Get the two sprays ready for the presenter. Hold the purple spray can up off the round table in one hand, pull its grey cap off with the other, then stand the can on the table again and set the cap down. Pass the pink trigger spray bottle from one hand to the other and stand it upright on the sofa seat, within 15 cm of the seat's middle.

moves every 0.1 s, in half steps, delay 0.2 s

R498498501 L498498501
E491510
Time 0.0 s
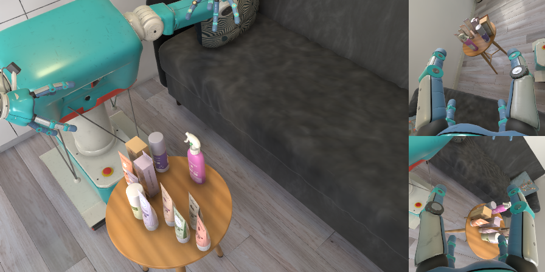C548 R406656412567557547554505416126t500427623i572500623m500572623r428500623e335685367 L499651499484557419402497518126t500573623i573500623m500427623r427500623e508681580

E472531
R501496502 E451554
E444562
E456549
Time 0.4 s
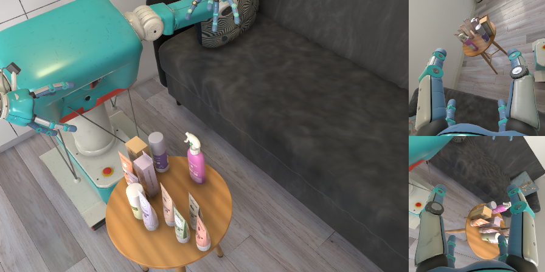C548 R406656412567557547554505416126t500427623i572500623m500572623r428500623e335685367 L499651498483557419402497518126t500573623i573500623m500427623r427500623e508681580

hold
L499496503
hold
hold
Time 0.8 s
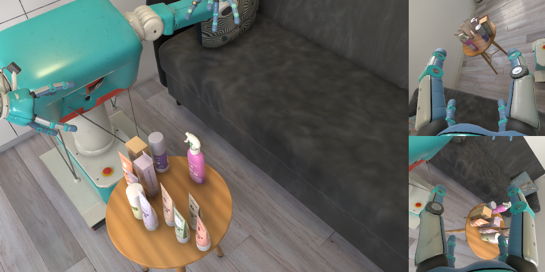C548 R406656412567557547554505416126t500427623i572500623m500572623r428500623e336685367 L499651498483557420402497518126t500573623i573500623m500427623r427500623e508681580

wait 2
R508496490494498499500t500502500i498500500m500498500r502500500 L501506483498500504500t500497500i497500500m500503500r503500500
R518496479492494498500t500511500i489500500m500489500r511500500 L501518461497500507500t500489500i489500500m500511500r511500500
R531494471486490497500t500512500i488500500m500488500r512500500 L503532438495502510500t500488500i488500500m500512500r512500500
R541492464482486497500t500511499i489500499m500489499r511500499 L501538423491504515500t500490500i489500500m500511500r511500500
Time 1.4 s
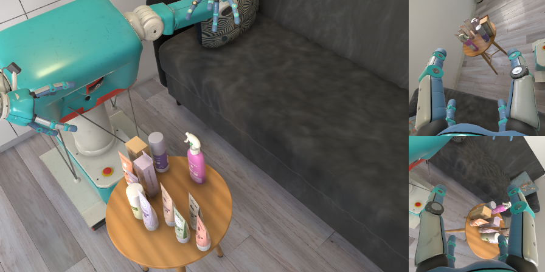C548 R407656412567558546554504416126t500428623i572500623m500572623r428500623e336684367 L499651497483556419402496518126t500572623i572500623m500428623r428500623e508682580

R548490467479484497500t500507499i490500499m500490499r510500499 L498546416490504518500t500493500i489500500m500511500r511500500
R548490474478484495500t500506500i489500500m500489500r511500500 L495550411489504519500t500494500i489500500m500511500r511500500
R547488484475484495500t500505500i495500500m500495500r505500500 L489552412488504522500t500495500i491500500m500509500r509500500
R546488490476482496500t500505500i495500500m500495500r505500500 L484552415489506524500t500495500i496500500m500504500r504500500
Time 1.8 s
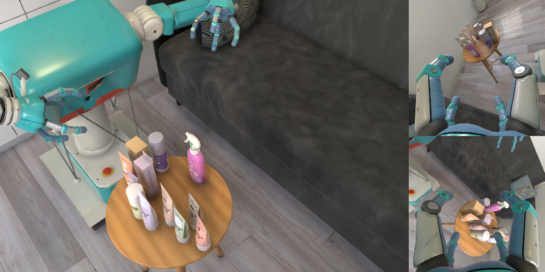C548 R415655404564562546562493422103t500442623i558500623m500558623r442500623e344681367 L499660481475550417403486520104t500559623i558500623m500442623r442500623e509682579

R544486498478482495500t500506500i495500500m500495500r505500500 L478554417491506527500t500494500i497500500m500503500r503500500
R544484505478482495500t500497500i497500500m500497500r503500500 L474556419492508529500t500501500i494500500m500506500r506500500
R544484512478482495500t500503501i489500500m500489500r511500500 L469558425492510531500t500501500i498500500m500502500r502500500
R544484517479482497500t500503500i499500500m500499500r501500500 L464558428493510533500t500501500
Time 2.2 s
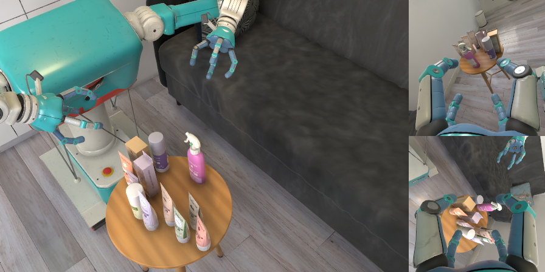C548 R425653402560567543572478434089t500448623i550500623m500550623r449500623e354676368 L496672463464539415408471526089t500552624i550500623m500450623r450500623e512682574

R546484523479480497500t500505500 L458556434493510533500t500492499i492500499m500508499r508500499
R546482527479480497500t500503500i503500500m500503500r497500500e544462517 L453556438494512532500t500496500i501500500m500499500r499500500
R547484532479480497500e537458517 L449554442497514533500t500497500
R547484532481480496500t500501500e542462521 L446552445499514532500r495500500
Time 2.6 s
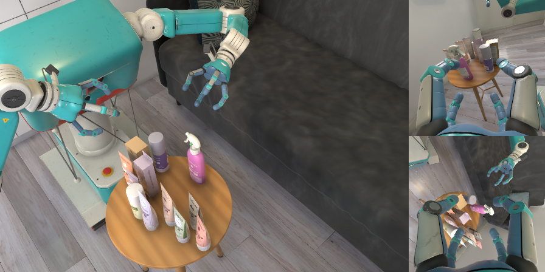C548 R435651405556572541580467449082t500451623i546500623m500546623r454500623e365669371 L488685447450524416419451534085t500551623i547500623m500453623r453500623e516693561

R546488535483482496500e543470522 L444552446501514531500
R543492534483484496500e541476523 L443548448500512526500
R532498524489488498500 L455534460501508516500
R520504516494492499500 L471520473501504509500
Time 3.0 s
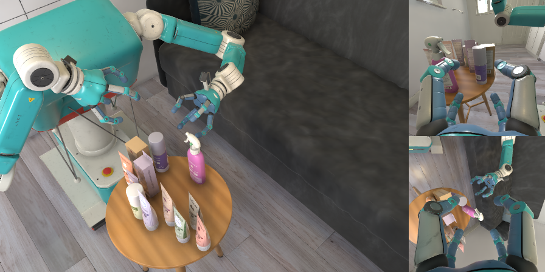C548 R445648411552577538585459467082t500452623i547500623m500547623r453500623e374661375 L477697435438509422437435542083t500549623i548500623m500452623r452500623e513711546

R509504506497496499500 L486508485
hold
hold
hold
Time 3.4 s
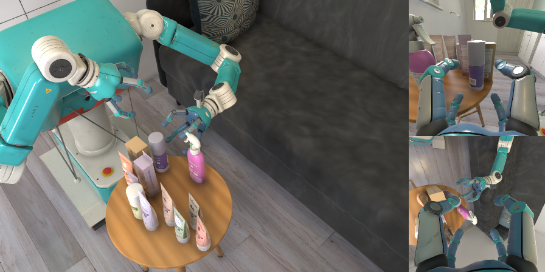C548 R451649415550578537587456475082t500452623i547500623m500547623r453500623e379659378 L470702428434504425445429545083t500549623i548500623m500452623r451500623e509718538

hold
hold
R498494501 L499494503
hold
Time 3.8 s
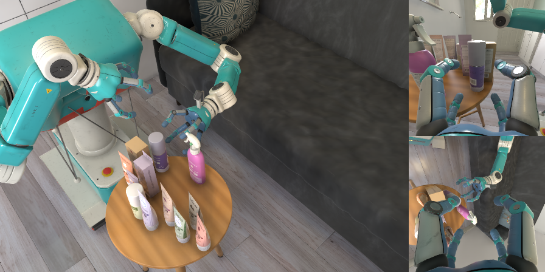C548 R451649415550578537587456475082t500452623i547500623m500547623r453500623e379659378 L470702428434504425445429545083t500549623i548500623m500452623r451500623e509718538

hold
hold
L487504487t500496500i497500500m500503500r504500500
L473512472i495500500m500505500r506500500
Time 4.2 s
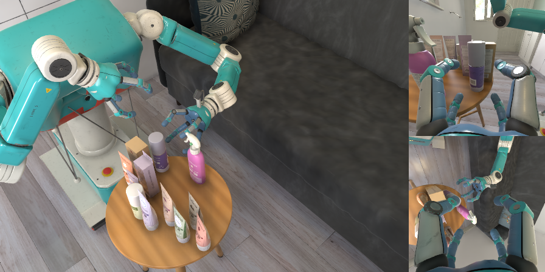C548 R450649415550578537586456475082t500452623i547500623m500547623r453500623e379659378 L470702428434504425445429544083t500549623i548500623m500452623r451500623e509718538

L465518463t500497500i497500500m500503500r503500500
L464516462t500496499i494500499m500506499r506500499
L466512465t500499500i500500499m500500499r500500499
L472508471i501500500m500499500r499500500
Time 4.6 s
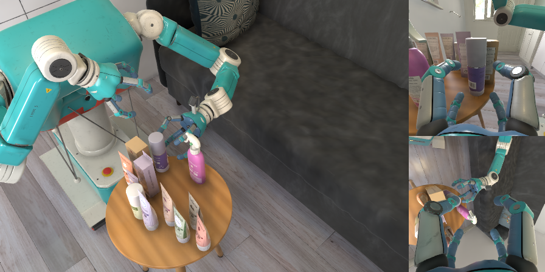C548 R450649415550578537586456475082t500452623i547500623m500547623r453500623e379659378 L465705423434504425445429545077t500545623i545500623m500455623r455500623e508720533

L484502482t500501500
Lt500501500r499500501
L498498501
L499498503
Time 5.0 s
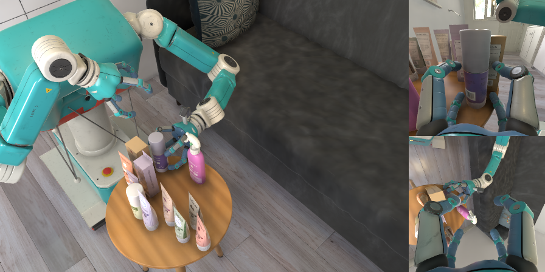C548 R450649415550578537586456475082t500452623i547500623m500547623r453500623e379659378 L459707417434504425445430545075t500544623i544500623m500456623r455500623e507721526

hold
hold
Lt500495500i495500500m500505500r505500500
hold
Lt500495500i495500500m500505500r505500500
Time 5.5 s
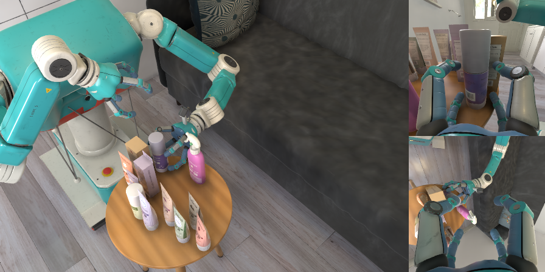C548 R450649415550578537586456475082t500452623i547500623m500547623r453500623e379659378 L459707417434504425445430545076t500545623i545500623m500455623r455500623e507721526

Lt500495500i495500500m500505500r505500500
Lt500495500i495500500m500505500r505500500
Lt500495500i495500500m500505500r505500500
Lt500495500i495500500m500505500r505500500
Lt500499500i499500500m500501500r506500500
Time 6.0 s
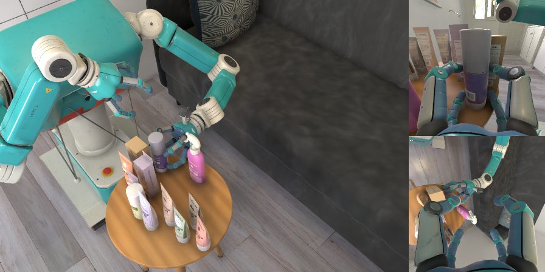C548 R450649415550578537586456475082t500452623i547500623m500547623r453500623e379659378 L459707417434504425445430545063t500537623i539500623m500461623r462500623e507721526

Lt500495498i493500498m500507498r507500498
Lt500490497i485500496m500515496r514500496
Lt500486496i479500494m500521494r519500494
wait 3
L499486503
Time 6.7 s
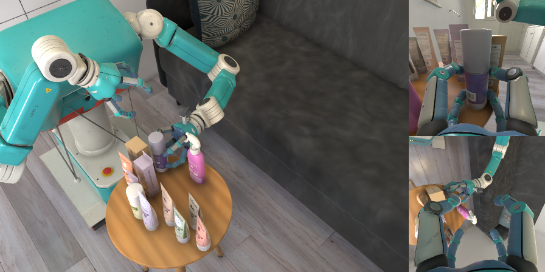C548 R450649415550578537586456475082t500452623i547500623m500547623r453500623e379659378 L459707417434504425445430545055t500533623i535500623m500465623r466500623e507721526

L502468503
L503444505500502500500
L503424508500506500500
L497412509500512500500
L489406509500518500500
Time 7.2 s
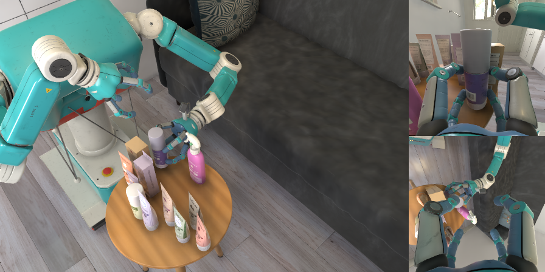C548 R450649415550578537586456475082t500452623i547500623m500547623r453500623e379659378 L460701417434504425445429545055t500533623i535500623m500465623r466500623e509717526

L484422508500520500500
L484448505500518500500
L488474503500512500500
L494486502
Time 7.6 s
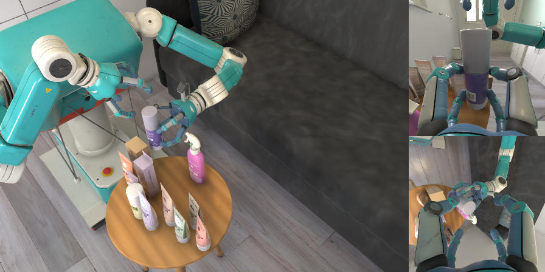C548 R450649415550578537586456475082t500452623i547500623m500547623r453500623e379659378 L458684419426504433450429550055t500533623i535500623m500465623r466500623e513708520

hold
hold
hold
E502494
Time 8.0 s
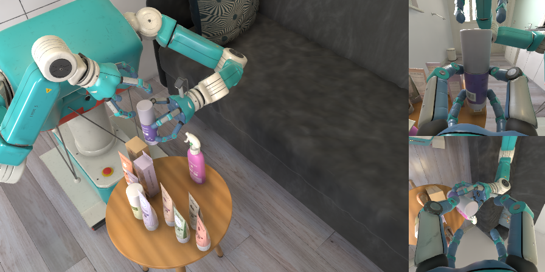C548 R450649415550578537586456475082t500452623i547500623m500547623r453500623e379659378 L457680419422504437453429553055t500533623i535500623m500465623r466500623e513707517

E507482
E510472
E509475
hold
hold
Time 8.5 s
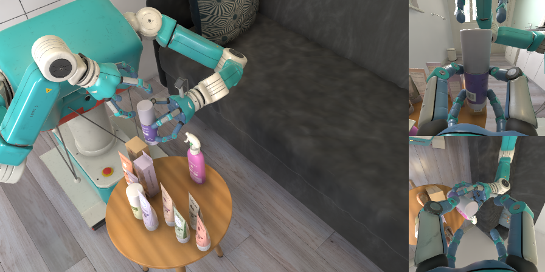C548 R450649415550578537586456475082t500452623i547500623m500547623r453500623e379659378 L457681419422504437453429553055t500533623i535500623m500465623r466500623e513707517

hold
hold
hold
hold
R502510503t500502500i498500500m500498500r502500500
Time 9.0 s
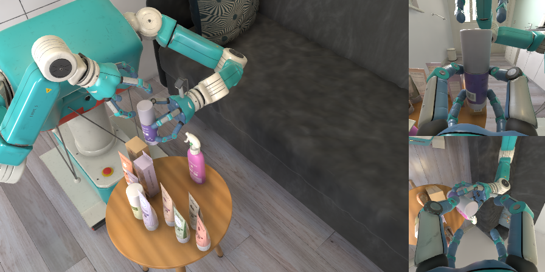C548 R450649415550578537586456475082t500452623i547500623m500547623r453500623e379659378 L457681419422504437453429553055t500533623i535500623m500465623r466500623e513707517

R506526503t500505500i495500500m500495500r505500500
R511536503
R512538505499500498500t500505500i495500500m500495500r505500500
R513540506t500505500i495500500m500495500r505500500
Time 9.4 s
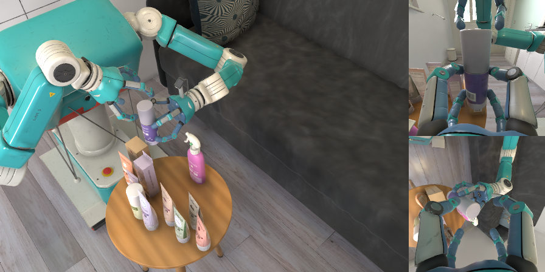C548 R452653415550578537586456475076t500455623i545500623m500545623r455500623e379661378 L457681419422504437453429553055t500533623i535500623m500465623r466500623e513707517

R512540505t500505500i495500500m500495500r505500500
R510534506t500505500i495500500m500495500r505500500
R507526505t500505500i495500500m500495500r505500500
R503514505t500505500i495500500m500495500r505500500 Lm501518494
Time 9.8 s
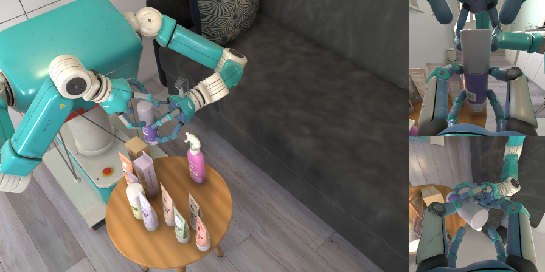C548 R454662416551578537586456475065t500461623i539500623m500539623r461500623e379668377 L457681419422504437453429553055t500533623i535500623m500465623r466500623e513707517

Rt500506500i495500500m500495500r505500500
Rt500506500i495500500m500495500r505500500
Rt500506500i495500500m500495500r505500500 Lm501518495
Rt500506500i495500500m500495500r505500500
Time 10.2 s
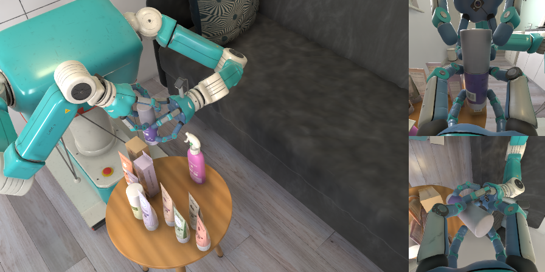C548 R455665417551578537586456476054t500467623i534500623m500534623r466500623e379670377 L457681419422504437453429553055t500533623i535500623m500465623r466500623e513707517

Rt500506500i495500500m500495500r505500500
R500496500t500501500i495500500m500495500r505500500
Ri495500500m500495500r505500500
Ri495500500m500499500r501500500
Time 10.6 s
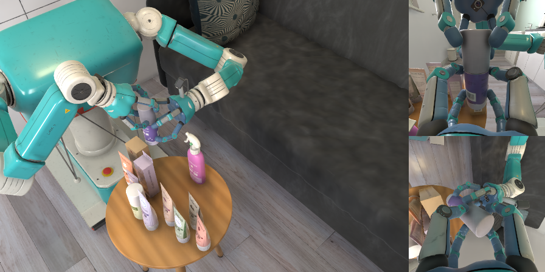C548 R455665417551578537586456476043t500472624i529500623m500529623r471500623e379670377 L457681419423504437453429553055t500533623i535500623m500465623r466500623e513707517

Rt500507498i495500498m500495498r506500498 Lm501518495
Rt500514495i486500494m500486494r515500494 Lm501518495
Rt500519492i479500490m500478490r523500490 Lm501518495
R498494501t500519492i478500489m500477489r524500489 Lm501518495
R500484500500502500500i478500490m500478490 Lm501518495
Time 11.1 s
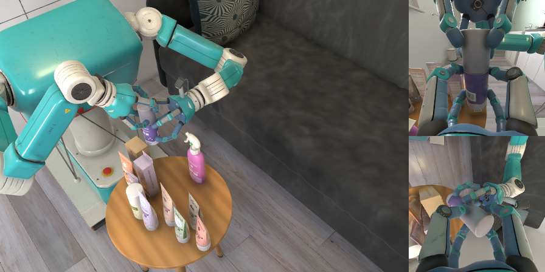C548 R455665416550578537586456476040t500473623i526500623m500526623r473500623e379670377 L457680419423504437453429553055t500533623i535500623m500465623r466500623e513707517

R500472500 Lm501518495
R498456501i479500491 Lm501518495
R498450501 Lm502518494
R499452503 Lm502518494
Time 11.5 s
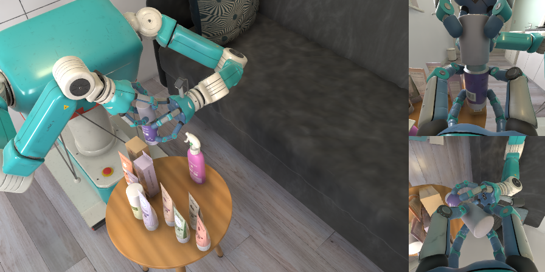C548 R455661416551578536586456475038t500474623i525500622m500526622r474500623e380668378 L457681419422504437453429553055t500533623i535500623m500465623r466500623e513707517

R499462503 Lm502518494
R498478501 Lm502518495
Lm502518495
Lm502518495
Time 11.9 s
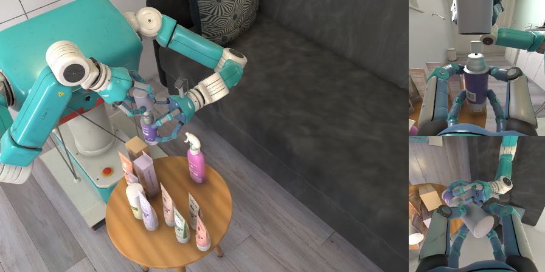C548 R455653416551578536586456475038t500474623i525500622m500526622r474500623e381662379 L457681419422504437453429553055t500533623i535500623m500465623r466500623e513707517

Lm502518495
R497496499 Lm502518495
R487494486 L501500502500498500500m502518495
R476494468500498500500 L504506500500496500500m502518495
R467504443500496500500 L506514499498492501500m502518495
R463518424500496500500 L507520500498490501500m502518495
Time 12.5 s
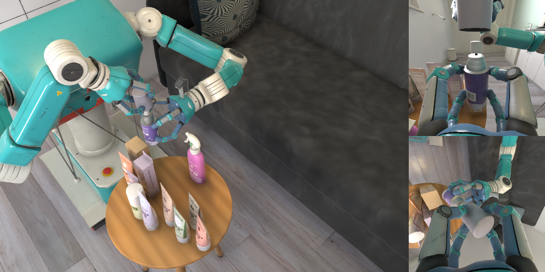C548 R454652415551578536586456475038t500474623i525500622m500526622r474500623e381661379 L457681419423504437453429553055t500533623i535500623m500465623r466500623e513707517

R462532416500496500500 L507528500500488500500m502518495e501508522
R463538413500494500500 L507538500500488500500m502518495e501510525
R467546415498494501500 L503544501499490498500m502518495e494520522
R470550418498494501500 L500548500500492500500m502518495e488526519
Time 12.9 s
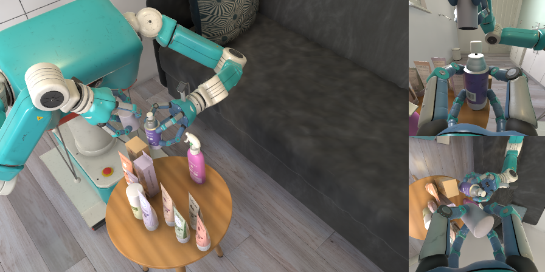C548 R447656400550578538587456477038t500474623i525500622m500525622r474500623e372666374 L459686419427504431450429549055t500533623i535500623m500465623r466500623e513709521

R474554420500494500500i480499491m499479491r523499489 L496546500500494500500m502518495
R475558422500496500500 L496542500500494500500m502518495
R477566425500496500500i480499491m499479491r523499489 L496538500500496500500m502518495
R482568429500496500500i480499491m499479491r523499489 L496530500m502518495
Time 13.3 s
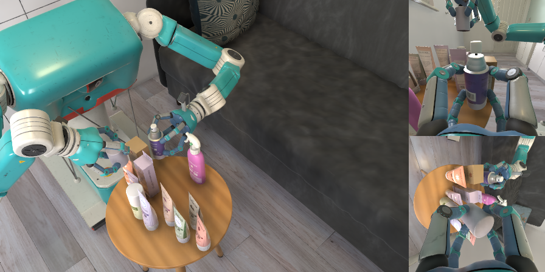C548 R441668382548578540588456481038t500474623i525500622m500526622r474500623e363673370 L459696419432504427446429546055t500533623i535500623m500465623r466500623e511714525

R488576435500496500500i480499491m499479491r523499489 L496522500500498500500m502518495
R491580445498496501500i480499491m499479491r523499489 L498516501m502518495
R499584463498496501500i480499491m498479491r523499489 L498512501m502518495
R507584477i480499491m498479491r523499489 L498512501m502518495
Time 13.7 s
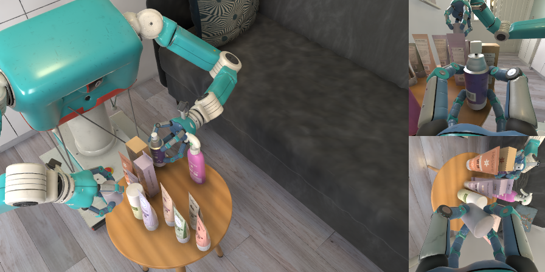C548 R437683366547578542588456484038t500474623i525500622m500526622r474500623e358681369 L458704418434504425445429545055t500533623i535500623m500465623r466500623e508718527

R512566493499498498500i480498491m498479491r523498489 L499510503m502518495
R511542503i480498491m498479491r523498489 L501508502m502518495
R506518506i480498491m498479491r523498489 Lm502518495
Ri480498491m498479491r523498489 Lm503518495
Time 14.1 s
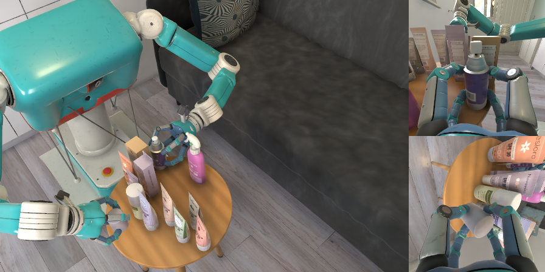C548 R438701360545578542589456486038t500474623i525500622m500526622r474500623e357688370 L458707418434504425445429545055t500533623i535500623m500465623r466500623e507721528

Ri480498491m498479491r523498489 Lm503518495
Ri480498491m498479491r523498489 Lm503518495
Ri480498491m498479491r523498489 Lt500491497i486500496m502513496r513500496
Ri480498491m498479491r524498489 Lt500497499i495500499m501505499r505500499
Ri480498491m498479491r524498489 Lt500501500i501500500m500499500r499500500
Ri480498491m498479491r524498489 Lt500502500i502500500m500498500r498500500
Ri480498491m498479491r523498489 Lt500503500i503500500m500497500r497500500
Ri480498491m498479491r523498489 Lt500504500i504500500m500496500r496500500
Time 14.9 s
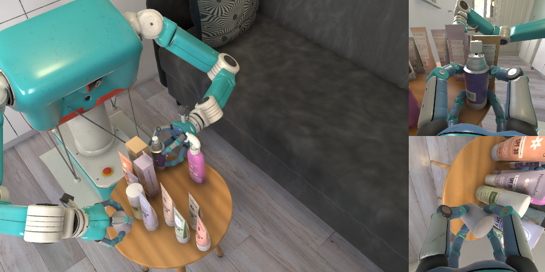C548 R439704361546578542589456487038t500474623i525500622m500526622r474500623e357690370 L458707419434503425446429545057t500535623i537500623m500464623r465500623e507721528

Ri480498491m498479491r524498489 L498498501t500511500i510500500m500489500r488500500
Ri480498491m498479491r524498489 Li508500500r488500500
Ri480498491m498479491r524498489 Lt500507500m500493500r492500500
Ri480498491m498479491r524498489 Li502500500r498500500
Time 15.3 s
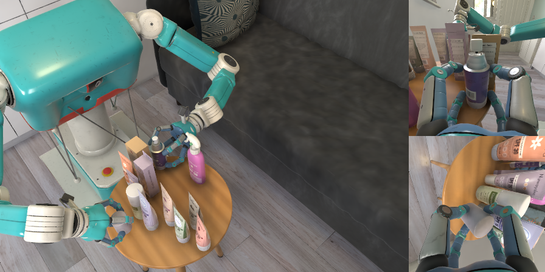C548 R439704361546578542589456487038t500474623i525500622m500526622r474500623e357690370 L458708418434504425445429545067t500540623i541500623m500460623r460500623e507721528

Ri480498491m497479491r524498488 L502498503
R499508503i480498491m497479491r524498488 L513494514
R499520503i480498491m497479491r524498488 L523490528
R500526500i480498491m497479491r524498488 L533488541
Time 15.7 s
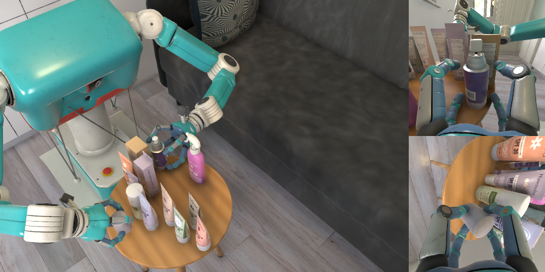C548 R439704361546578542589456487038t500474623i525500622m500526622r474500623e357690370 L458708419434504425445429545080t500547623i547500623m500454623r453500623e507721528

R500526500i480498491m497479491r524498488 L540484548
R498524501i480498491m497479491r524498488 L545472553
R499520503i480498491m497479491r524498488 L545460553
R501510502i480498491m497479491r524498488 L535460540
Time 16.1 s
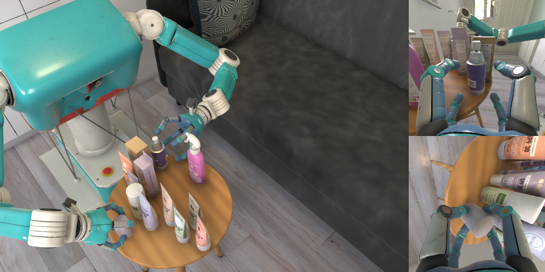C548 R439709361546578542589456487038t500474623i525500622m500526622r474500623e356693371 L465706426434504425445429545081t500547623i547500623m500453623r453500623e508720536

R500502500i480497491m497479491r524498488 L521466525
Ri480497491m497479491r524498488 L509480511
Ri480497491m497479491r524498488
Ri480497491m497479491r524498488
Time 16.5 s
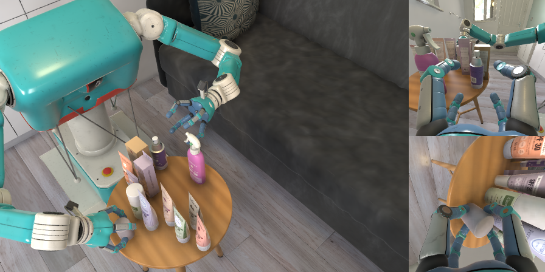C548 R439712361546578542589455487038t500474623i525500622m500526622r474500623e356695371 L473698435434504425445429545081t500547623i547500623m500453623r453500623e510716544

Ri480497491m497479491r524497488
Ri480497491m497479491r524497488
Ri480497491m497479491r524497488
Rt500509497i489499497m498489497r513499496
Rt500500499i499500500m500499500r501500500
Rt500498500i501500500m500501500r498500500 L499496503
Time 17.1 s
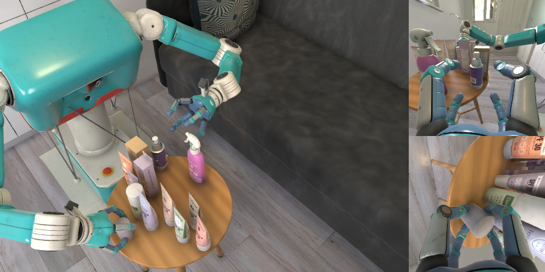C548 R439712361546578542589455487038t500474623i525500622m500526622r474500623e356695371 L473698435434504425445429545081t500547623i547500623m500453623r453500623e510716545

Rt500497500i502500500m500502500r497500500
Rt500497500i503500499m500503499r496500499
Rt500492500i508500500m500508500r492500500
Ri509500500m500508500r492500500
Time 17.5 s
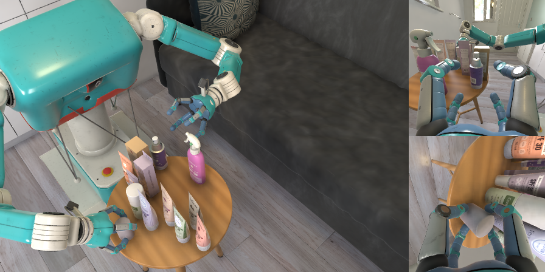C548 R439712361546578542589456487044t500471623i528500623m500528623r471500623e356695371 L473698436434503425445429545081t500547623i547500623m500453623r453500623e510716545

hold
Ri504500500r497500500
hold
R498484501
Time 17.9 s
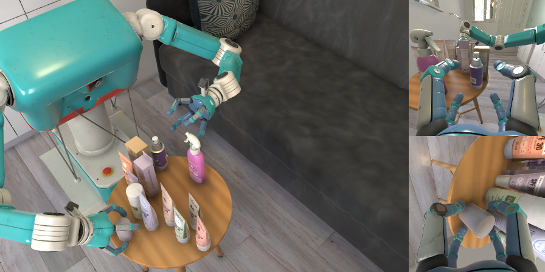C548 R439712361546578542589456487059t500464623i536500623m500536623r464500623e356695371 L473698436434504425445429545081t500547623i547500623m500453623r453500623e510716545

R498464501
R499440503e507464491
R499422503
R497408499
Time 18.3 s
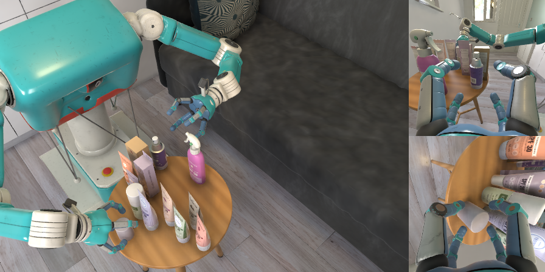C548 R439708361546578542589455487060t500463623i537500623m500536623r463500623e356693371 L473698436434504425445429545081t500547623i547500623m500453623r453500623e510716545

R494400497
R494408497
R494430497
R495458499
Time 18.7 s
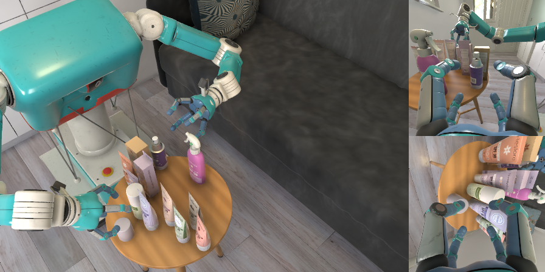C548 R438688361546578542589455487060t500463623i537500623m500536623r463500623e359682370 L473698436434503425445429545081t500547623i547500623m500453623r453500623e510716545

R497480499
hold
hold
hold
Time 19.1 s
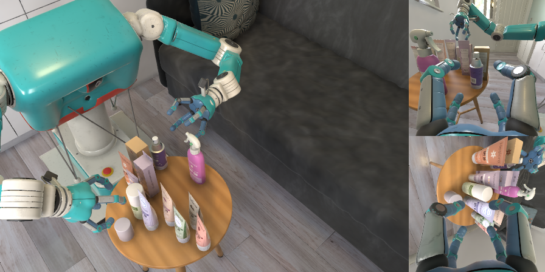C548 R437681360546578542589455487060t500463623i537500623m500536623r463500623e361676370 L473698436434503425445429545081t500547623i547500623m500453623r453500623e510716545

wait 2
Rt500494502i509500502m500506502r491500502
Rt500483503i525500502m500517503r475500502
Rt500474502i541500497m500529502r459500497
Rt500471498i548500486m500530498r451500486
Ri537500484m500522497r468500488
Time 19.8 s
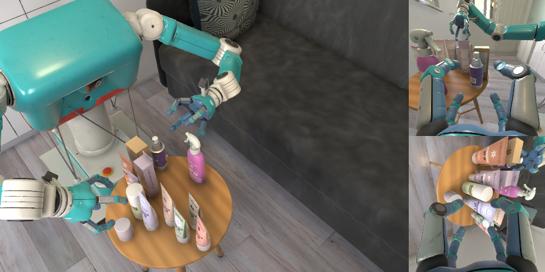C548 R437681360546578542589455487071t500457625i545500625m500542625r455500625e361676370 L473698436434504425445429545081t500547623i547500623m500453623r453500623e510716545

Rt500488497
Ri510500492r491500493
Rt500498500r492500494
R499496503t500505501m500496500 Lt500504500i504500500m500496500r496500500
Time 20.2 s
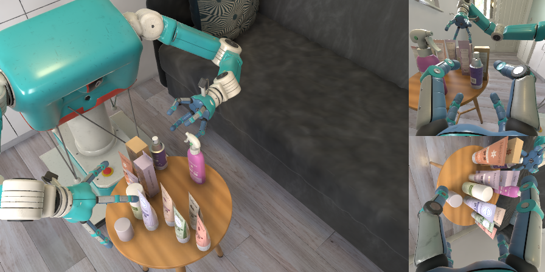C548 R437681360546578542589455487126t500429623i592500612m500572624r411500615e361676370 L473698436434504425445429545081t500547623i547500623m500453623r453500623e510716545

R496492509494500497500t500513500m500488500 L504500507499502498500
R495488519486502492500 L510504513501504497500
R493482532479502487500t500509499m500490499 L518508519502506499500
R495478540472502484500t500506499m500490499 L524508525503510498500
